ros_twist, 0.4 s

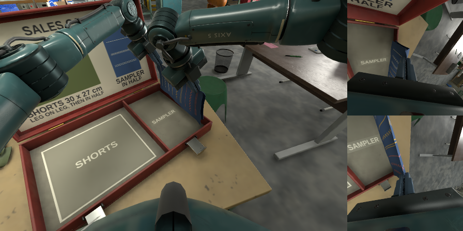R 516 -68 202, 28 -41 -87, 49 -72 49, 2. L 696 59 198, 28 -40 -87, 48 -72 49, 2. Base. Head 0 45. Camera 111 0 486, 71 0 -71, 0 -100 0

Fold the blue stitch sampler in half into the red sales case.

right_twist: {linear: {x: 0.038, y: -0.028, z: -0.004}, angular: {x: -0.08, y: -0.05, z: 0.10}}
right_gripper: {position: 0.005}
left_twist: {linear: {x: 0.024, y: -0.006, z: -0.005}, angular: {x: -0.07, y: -0.06, z: 0.11}}
left_gripper: {position: 0.004}
cmd_vel: {linear: {x: 0.000, y: 0.000}, angular: {z: 0.000}}
head: {pan: 0.00, tilt: 0.00}
